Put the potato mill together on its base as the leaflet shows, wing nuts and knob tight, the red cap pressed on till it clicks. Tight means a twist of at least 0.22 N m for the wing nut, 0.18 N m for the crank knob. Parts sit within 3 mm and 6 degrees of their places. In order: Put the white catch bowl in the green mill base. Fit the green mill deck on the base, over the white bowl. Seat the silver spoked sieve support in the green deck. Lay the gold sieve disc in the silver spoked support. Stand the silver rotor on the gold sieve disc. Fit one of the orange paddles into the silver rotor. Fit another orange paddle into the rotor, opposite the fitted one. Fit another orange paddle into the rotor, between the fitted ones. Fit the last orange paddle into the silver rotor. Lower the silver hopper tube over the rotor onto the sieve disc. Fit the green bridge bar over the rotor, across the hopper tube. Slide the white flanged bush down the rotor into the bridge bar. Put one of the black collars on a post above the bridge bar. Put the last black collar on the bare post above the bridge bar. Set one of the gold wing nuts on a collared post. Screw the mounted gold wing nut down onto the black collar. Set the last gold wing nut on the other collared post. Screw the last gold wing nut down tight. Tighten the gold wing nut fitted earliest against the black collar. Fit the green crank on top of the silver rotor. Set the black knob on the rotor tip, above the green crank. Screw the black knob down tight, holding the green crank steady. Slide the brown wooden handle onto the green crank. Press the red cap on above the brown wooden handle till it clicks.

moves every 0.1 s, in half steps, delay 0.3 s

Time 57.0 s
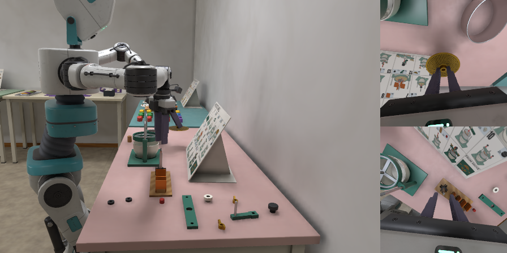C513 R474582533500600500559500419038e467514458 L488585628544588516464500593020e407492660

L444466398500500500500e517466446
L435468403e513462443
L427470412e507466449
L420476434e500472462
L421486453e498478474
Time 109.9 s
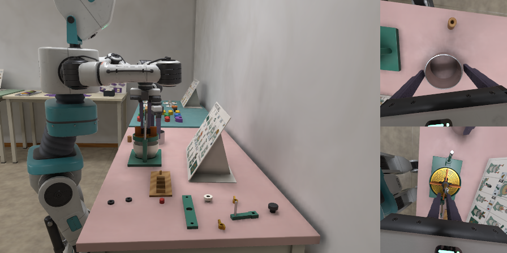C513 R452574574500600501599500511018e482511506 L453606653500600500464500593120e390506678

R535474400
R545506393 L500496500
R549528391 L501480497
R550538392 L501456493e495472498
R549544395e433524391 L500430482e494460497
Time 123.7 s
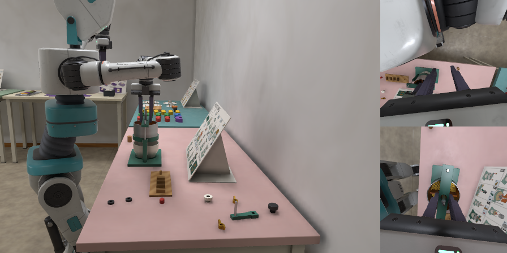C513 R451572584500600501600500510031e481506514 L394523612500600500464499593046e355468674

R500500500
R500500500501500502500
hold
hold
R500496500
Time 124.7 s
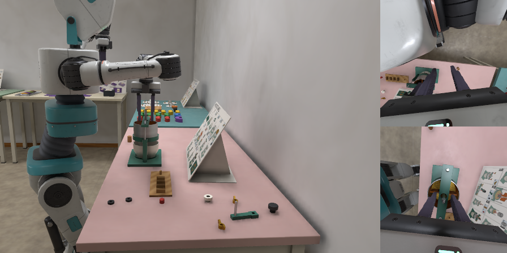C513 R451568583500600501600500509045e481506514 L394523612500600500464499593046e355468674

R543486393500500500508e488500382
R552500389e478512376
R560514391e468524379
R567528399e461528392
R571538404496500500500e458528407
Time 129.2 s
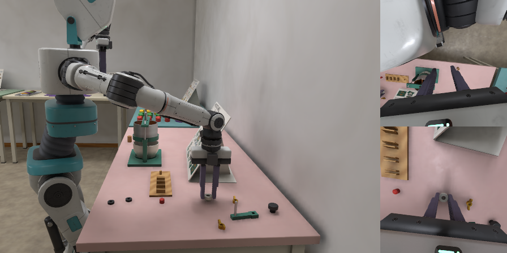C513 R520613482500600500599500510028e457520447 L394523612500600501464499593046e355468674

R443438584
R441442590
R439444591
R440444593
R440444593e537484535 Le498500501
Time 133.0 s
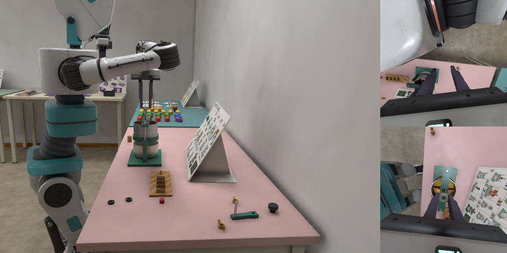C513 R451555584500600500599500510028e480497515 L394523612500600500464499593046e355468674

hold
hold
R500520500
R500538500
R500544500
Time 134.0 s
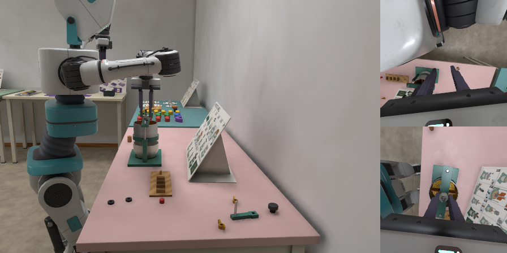C513 R451566584500600500599500510028e481502515 L394523612500600500464499593046e355468674

R503506501
R504502500
hold
hold
hold
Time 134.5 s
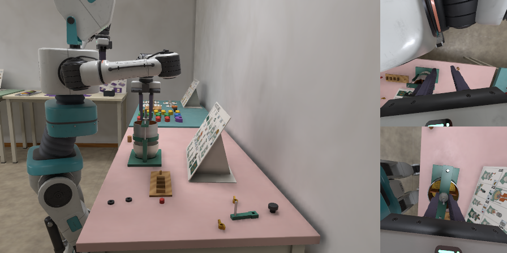C513 R451569584500600500599500510028e481504515 L394523612500600500464499593046e355468674

R502500499500500500516
hold
hold
hold
hold
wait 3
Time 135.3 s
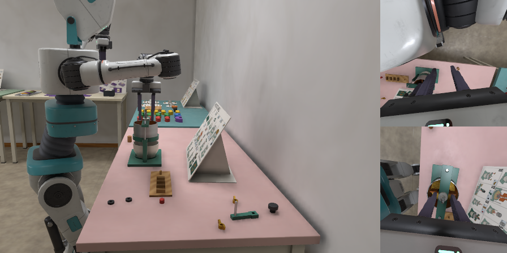C513 R451569584500600500599500510044e481504515 L394523612500600500464499593046e355468674

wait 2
R500488500
R500466500
R500446500
R500436500
R503444489
R509466470500498500500
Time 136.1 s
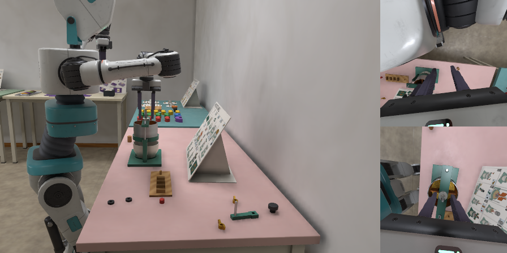C513 R451566584500600500599500510044e481503515 L394523612500600500464499593046e355468674

R515492447502494499500
R521512424503492501500
R525526406503490501500
R529536396503488501500e488532375
R528540395503486501503e475534366
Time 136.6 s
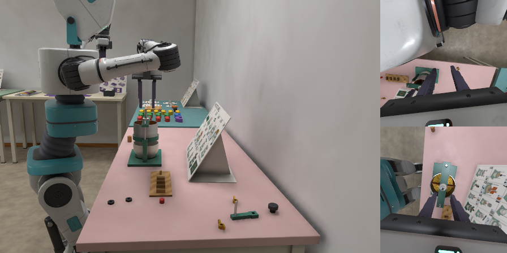C513 R453554578500600501599500512044e480498507 L394523612500600500464500593046e355468674

R525542394504484503500e458536369
R524542392504484503500
R522544391503484501500
R518546393503484501500
R512546394504484503500
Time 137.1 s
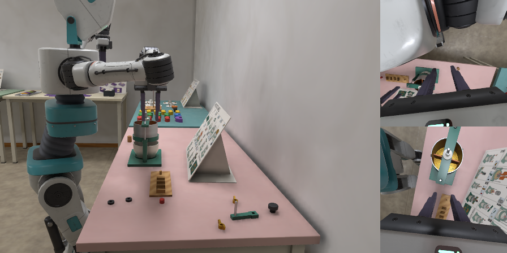C513 R461564549499600505597500525044e475507472 L394523612500600500464500593046e355468674

R507548392504484503500
R500550394503484501500
R490550395503484501500
R480552398504484503500
R467552400504486503500e376492462
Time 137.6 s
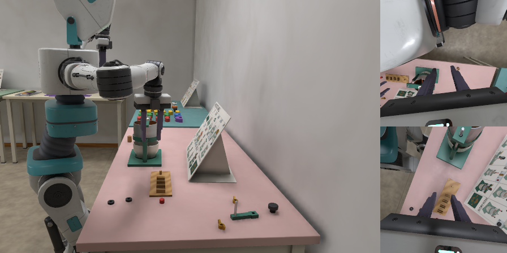C513 R465576523496599510593500538047e449515440 L394523612500600500464500593046e355468674

R458552403503486501500
R446552411503486501500
R434550417501488502500
R430550428501492502500e404482507
R436550443501494502500
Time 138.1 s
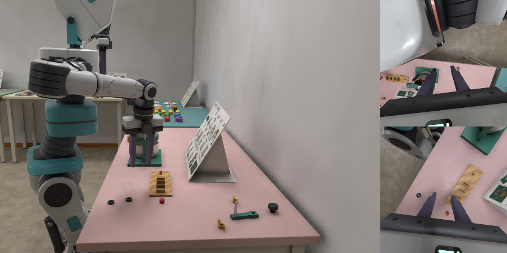C513 R458592491492599514585500552047e414512427 L394523612500600500464500593046e355468674

R450546461
R467538477
R484528491
R492518497
R496512500
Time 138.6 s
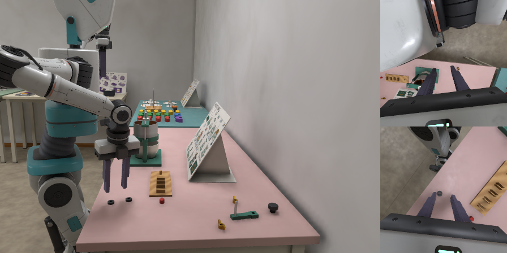C513 R441606473490598515581500558047e390506429 L394523612500600500464499593046e355468674

hold
R500502500
hold
hold
R500500500
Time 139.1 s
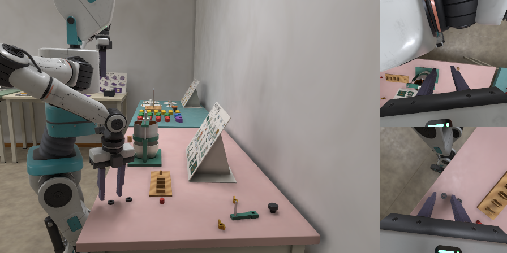C513 R439611472490598514581500558047e390506429 L394523612500600500464499593046e355468674

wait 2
R499512503e504510498
R498524505
R497524504
R499516503500500500463
R501508502
R498504501
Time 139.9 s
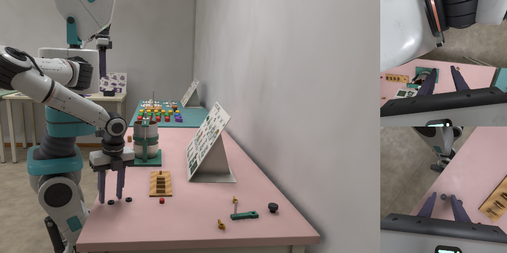C513 R438614473489598514581500558047e392507428 L394523612500600500464499593046e355468674

R500502500
hold
hold
hold
hold
R500498500
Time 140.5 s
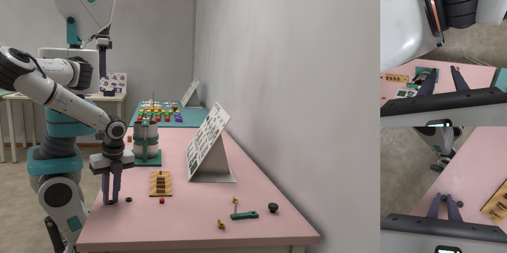C513 R438616473489598514581500558021e394508428 L394523612500600500464499593046e355468674

R504480503
R509460509
R526452524e508508498
R547454543
R563456564
R569458579
R563458589
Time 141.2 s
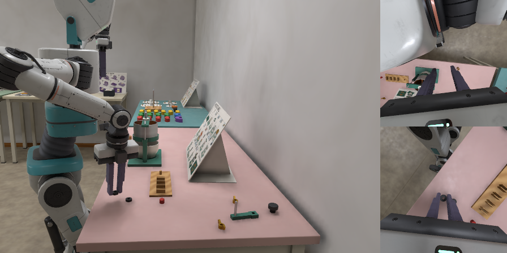C513 R443607477490598514581500558021e393508428 L394523612500600501464499593046e355468674

R553458596
R542456600
R532454603
R522452606
R518450606
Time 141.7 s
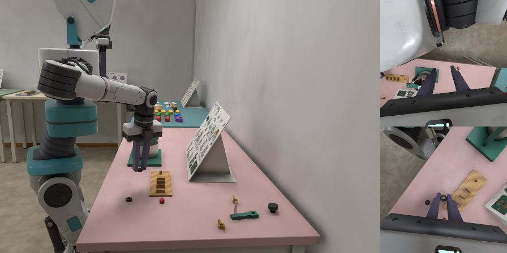C513 R458596498489598514581501558021e423513429 L394523612500600501464499593046e355468674

R516450607e606492573 Le502500499
R514452608
R514454608
R512456609
R512458609
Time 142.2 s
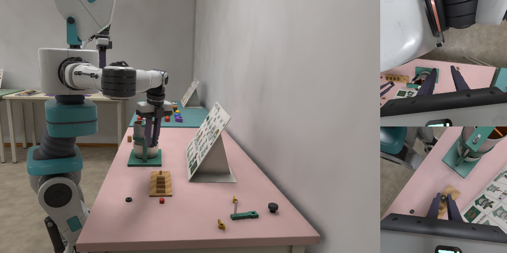C513 R465581530490599513581501558021e454515445 L394523612500600501464499593046e355468674

R510460610
R505460613e544468605
R498460612e534470611
R485462609e523472608
R474466609
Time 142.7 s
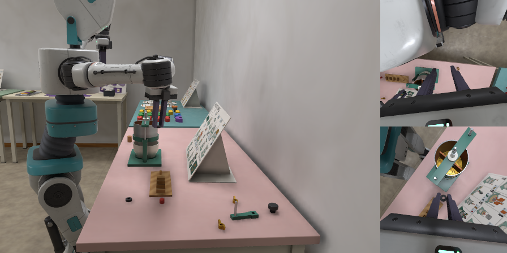C513 R468569561489599513581501558021e476509473 L394523612500600501464499593046e355468674

R459468603
R448472598
R441484585
R444496570
R460506548
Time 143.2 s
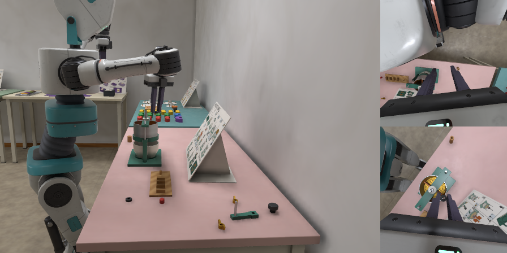C513 R460560591489599513581501558021e481501505 L394523612500600501464499593046e355468674

R474512527
R486514512
R494514506
hold
R498504501
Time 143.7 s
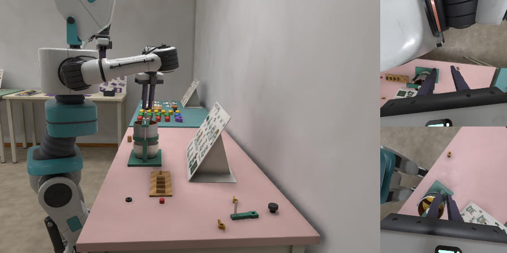C513 R448560605490599514581500558021e478499524 L394523612500600501464499593046e355468674

R500502500
R500502500
hold
hold
hold
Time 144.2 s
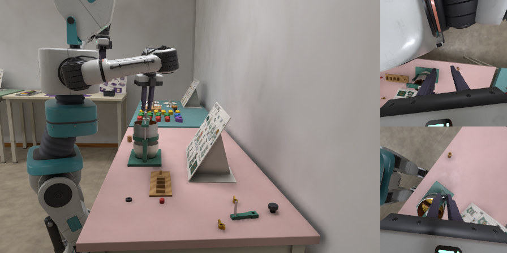C513 R448562605490598514581500558021e478500524 L394523612500600500464499593046e355468674

R500502500
R500506500
R500510500
R500512500
R500512500
R500510500
R500510500
R500512500
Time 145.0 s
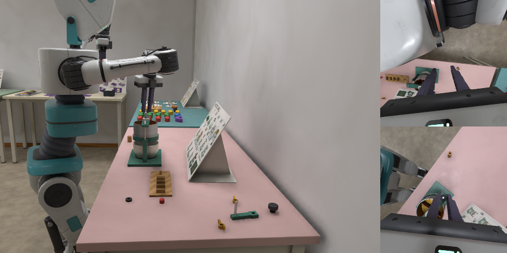C513 R448564606490598514581500558021e478501524 L394523612500600500464499593046e355468674

R500512500
R500510500
R501510502
R500512500
R500508500
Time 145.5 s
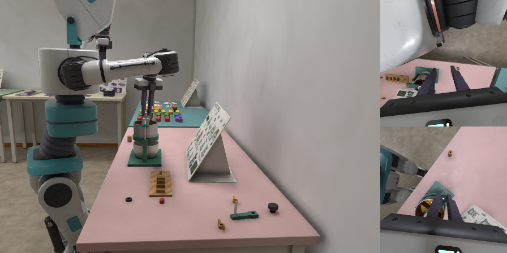C513 R448567605490598514581500558021e479503525 L394523612500600500464499593046e355468674

hold
hold
hold
R500502500500500500515
R500500500
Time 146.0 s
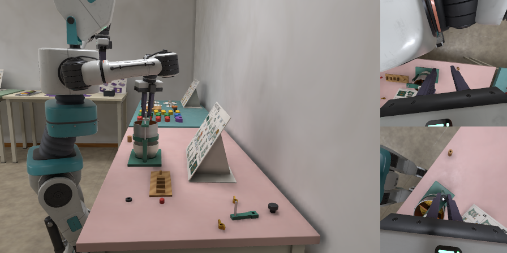C513 R448569606490598514581500558021e479504525 L394523612500600501464499593046e355468674

hold
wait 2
R502496499
R503478496
R507458492
R522460482
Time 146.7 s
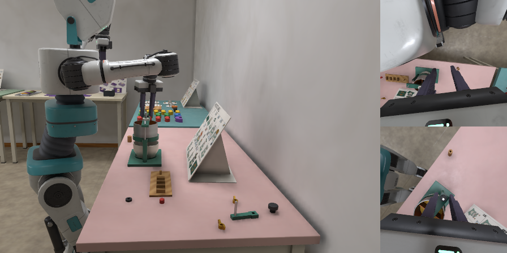C513 R448569606490598514581500558036e479504525 L394523612500600500464499593046e355468674

R540474468
R557492450499500498500e509494443
R567508431496500497500
R565522414495500498500
R557532402495500498510
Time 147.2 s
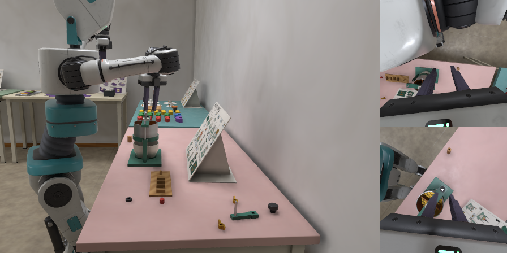C513 R455561600490598514581500558036e480501519 L394523612500600500464499593046e355468674

R542538394495500496500
R528540390495500496500
R515542388495500498500
R506544388495500498500e470514396
R505546389495500498500
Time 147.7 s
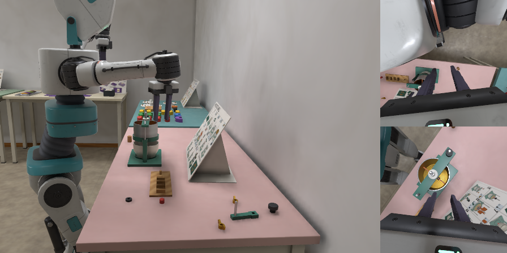C513 R470568574493599511581499558046e481505494 L395523612500600500464500593046e355468674

R503546390495500498500
R505548389495500498500
R508548392495500496500
R511550392
R510552391495500498500
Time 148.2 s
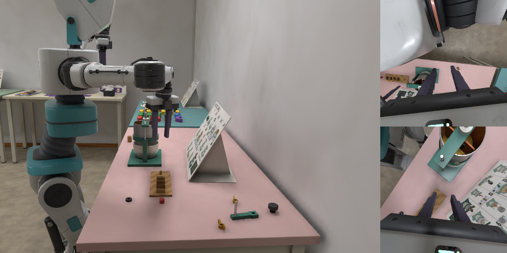C513 R472581543495600508581500558046e472511465 L394523612500600500464500593046e355468674

R507552390495500498500
R502550393495500498500
R490546392495500498500
R477542392494500497500
R455532397e392490453
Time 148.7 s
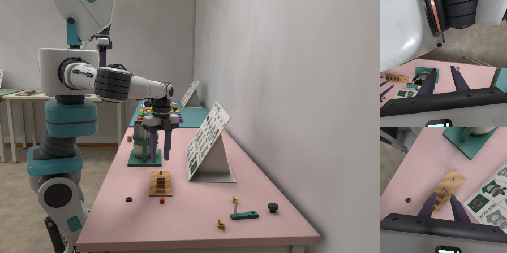C513 R475595512497600505581500558046e451516442 L394523612500600500464500593046e355468674

R435524407496500497500e379490460
R428520427496500497500e387486474
R428520445e405482487
R447522464
R467522481
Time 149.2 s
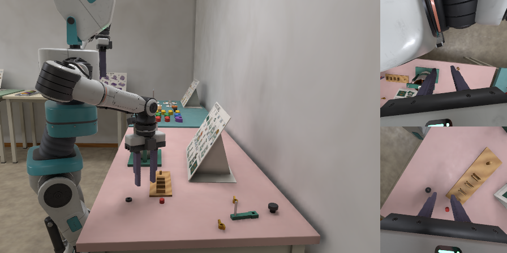C513 R463605485500600501581499559046e422514429 L394523612500600500464499593046e355468674

R484520491
R494514497
R497508499
R499504498
hold
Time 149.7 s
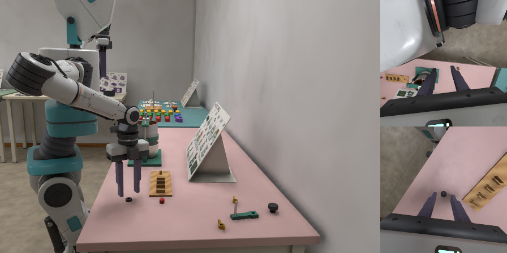C513 R453611478500600500581500559046e407511427 L394523612500600500464499593046e355468674

hold
hold
R501512502
R502524504
R501524502
R501516502500500500464
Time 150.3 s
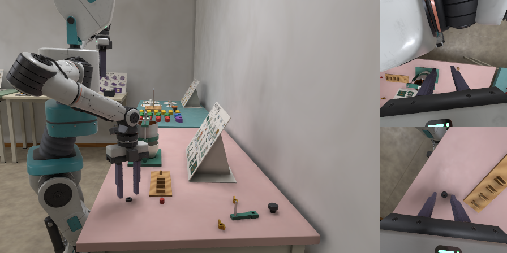C513 R452611477500600500581500559046e407510427 L394523612500600500464499593046e355468674

R500508500
R500504500
hold
hold
hold
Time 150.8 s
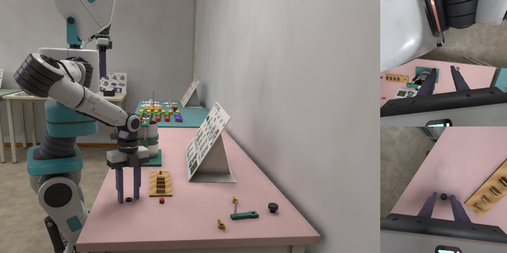C513 R452616478500600500581500559046e411511427 L394523612500600500464499593046e355468674

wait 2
R501496502
R505478502
R513460507e486504499
R534456518e514514501
R556458534
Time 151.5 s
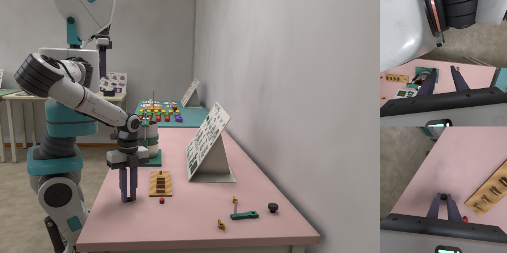C513 R452616478500600500581500559020e411511427 L394523612500600500464499593046e355468674

R568458559
R567454580
R545446594
R519438601
R498434603
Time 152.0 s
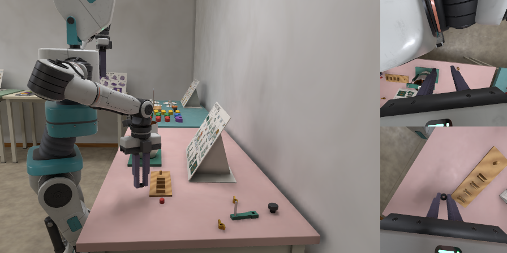C513 R464604486499600500581500559020e421514428 L394523612500600501464499593046e355468674

R486432602
R479434602e594484566 Le502500499
R474436602e593474582
R474436602e588470594
R473438603e578462601
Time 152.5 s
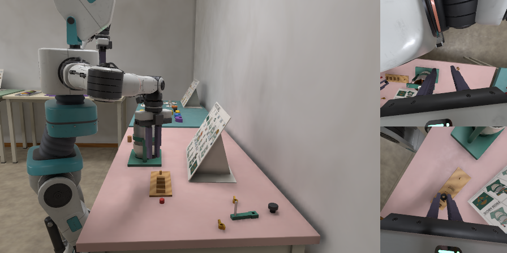C513 R469589511500600500581500558020e449515441 L394523612500600501464499593046e355468674

R471438604
R468440603
R467446596
R471456586
R475478565
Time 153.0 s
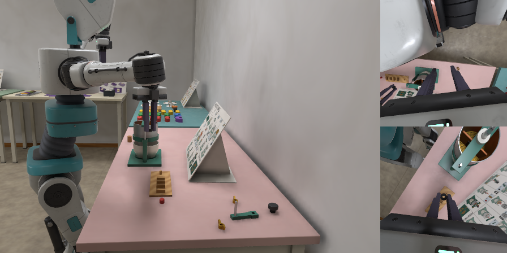C513 R461569542500600499581500558020e473506468 L394523612500600501464499593046e355468674

R482500543
R492510524
R498512510
R499510503
R498506501
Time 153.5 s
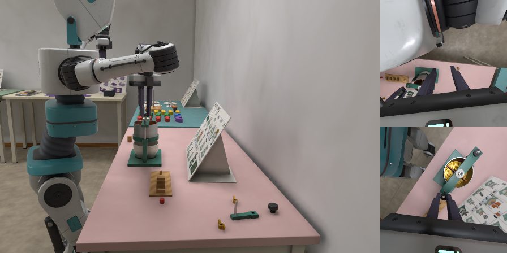C513 R453560562500600499581500558020e480499492 L394523612500600501464499593046e355468674

hold
hold
hold
hold
hold
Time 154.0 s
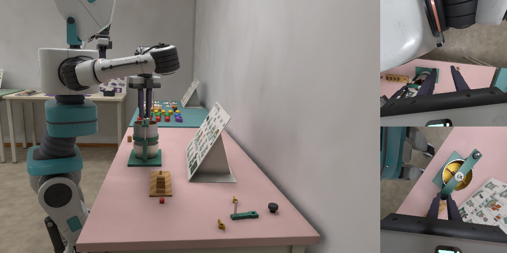C513 R453562564500600500581500559020e480500494 L394523612500600500464499593046e355468674

R502502499
R502506499
R502510499
R500512500
R500512500
R500512500
R500510500
R500510500
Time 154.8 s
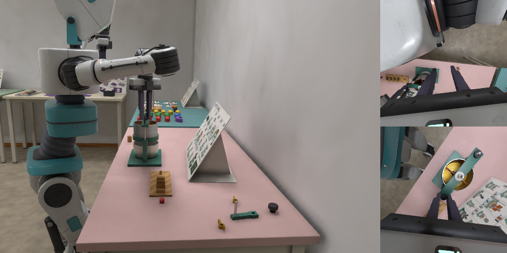C513 R453565564500600500581500559020e480501493 L394523612500600500464499593046e355468674

R500512500
R500512500e500500500
R500510500e500500500
R500510500e500502500
R500510500
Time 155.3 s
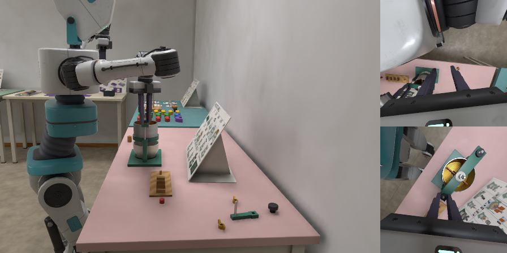C513 R453568564500600500581500559020e481502494 L394523612500600500464499593046e355468674

hold
hold
R500500500
hold
hold
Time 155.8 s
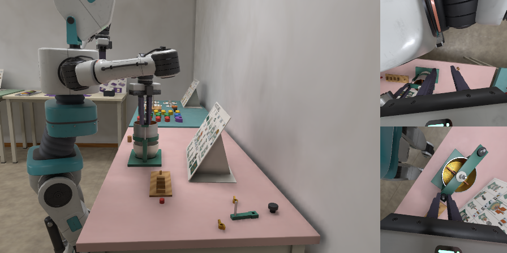C513 R453569564500600500581500559020e481502493 L394523612500600501464499593046e355468674

hold
R500500500500500500515
hold
hold
hold
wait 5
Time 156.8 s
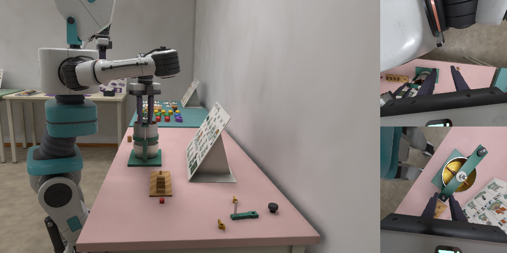C513 R453569564500600500581500559035e481502493 L394523612500600500464499593046e355468674

hold
R500492500
R502470499
R508458494
R521466480500502500500
R539486463500506500500
R560506446500510500500
R576522430500512500500
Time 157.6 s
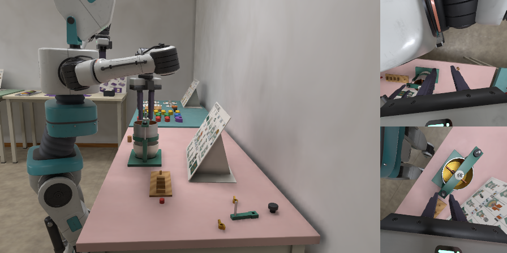C513 R454563563500600500581500558035e480500492 L394523612500600500464499593046e355468674

R583532422500514500500
R586536418499516498510e464524419
R586538418497518499500e463520425
R588538418499518498500e463522438
R588538418499518498500e466522448
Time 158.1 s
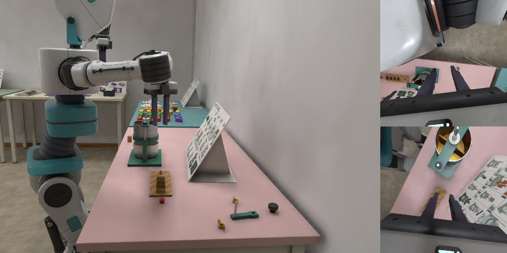C513 R473567545499600501587500549035e475506472 L394523612500600500464500593046e355468674

R587540420499518498500e470514460
R587540420499518498500
R587540420499518498500
R587542420499518498500
R590544421499516498500
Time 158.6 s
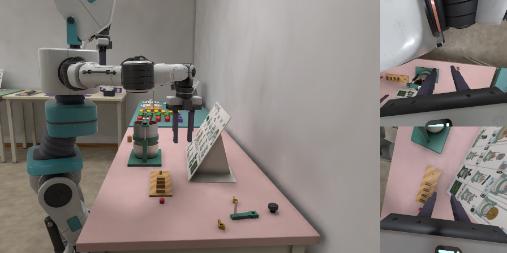C513 R495577525499600501594500535045e465511455 L394523612500600500464500593046e355468674

R588544422499516498500
R587544425499516498500
R588544427499514498500
R586546427499512498500
R578550434498510496500
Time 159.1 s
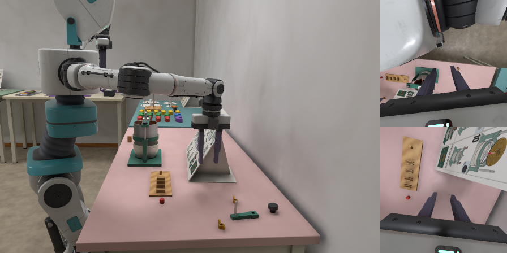C513 R522590500499600500598501517045e463515453 L394523612500600500464499593046e355468674

R563550449500506496500
R542546469
R526536484
R514524497499500498500
R505514502
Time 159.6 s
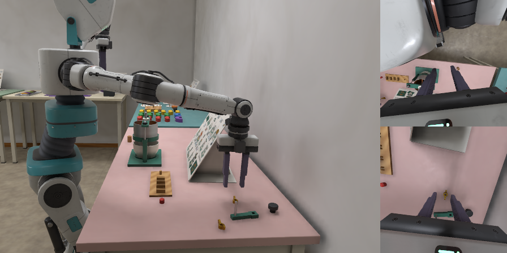C513 R542604481499600501600501508045e470520463 L395523612500600501464499593046e355468674

R502508504
R501506502
hold
R500500500
hold
